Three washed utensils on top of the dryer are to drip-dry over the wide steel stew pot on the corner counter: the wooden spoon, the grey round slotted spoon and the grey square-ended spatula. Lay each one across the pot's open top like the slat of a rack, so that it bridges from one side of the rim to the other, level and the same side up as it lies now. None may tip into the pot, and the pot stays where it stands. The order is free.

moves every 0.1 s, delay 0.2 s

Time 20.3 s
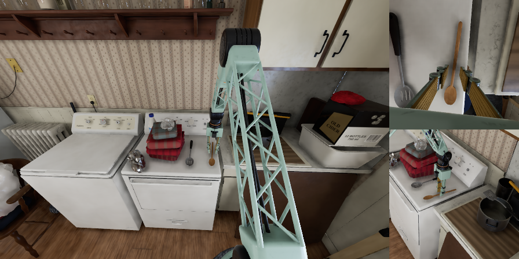C532 R538683456500600499599500485040e539503389

hold
hold
hold
R500500500500500500470
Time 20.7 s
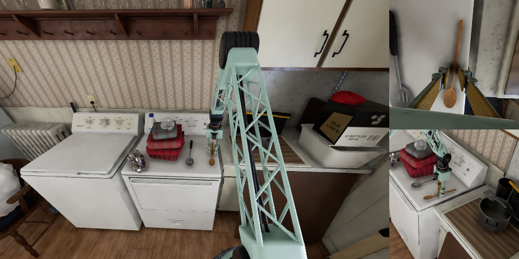C532 R538685456500600500599500486030e539503389

hold
hold
hold
hold
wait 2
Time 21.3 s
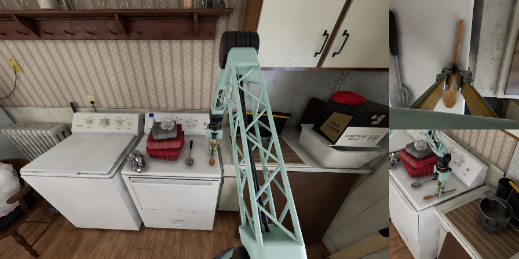C532 R538685456500600500599500486010e539503389

hold
R500492500
R500483500
R500472500
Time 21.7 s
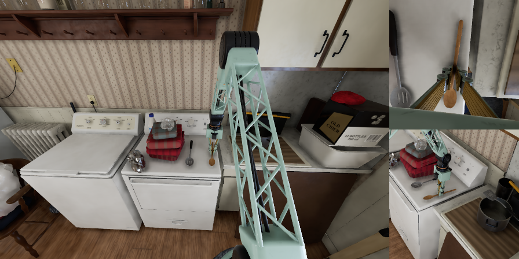C532 R538684456500600500599500486010e539503388

R501465500
R503456501
R507450503
R515450506
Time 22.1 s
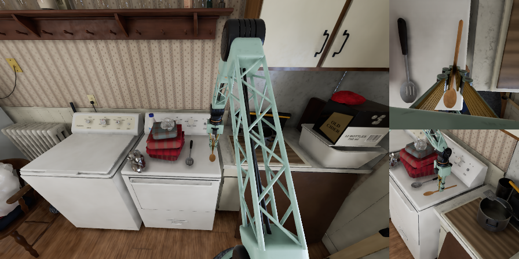C532 R538669457500600501599500486010e540494381

R522454508499499500500
R530463511499493500500
R535472514499486500500
R538481516499483500500
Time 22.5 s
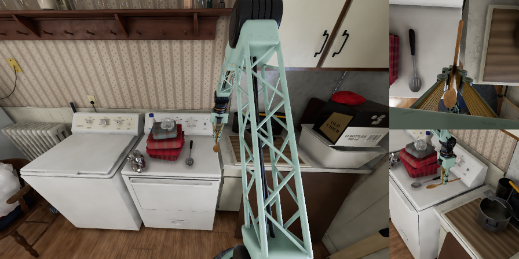C532 R547649460500600501600500490010e545485372

R538487515499482499500
R537494514500482499500
R538498514501482499500
R538500514501482499500
